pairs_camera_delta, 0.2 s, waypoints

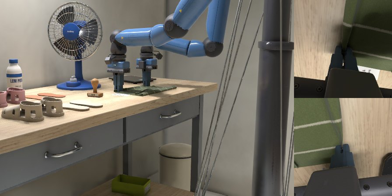R -2 -70 1911, 0 99 17, -80 -10 58, 3. L -127 -42 1741, -1 99 17, 81 11 -58, 8. Base. Camera 1124, 1 -99 -17

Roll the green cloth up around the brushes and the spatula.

R: position x=+17 y=-23 z=-16 rotation rx=+0.0 ry=+0.0 rz=+0.0 grip=-3 | L: position x=+16 y=-23 z=-17 grip=-2 | base forward=+0 left=+0 turn_left=+0.0
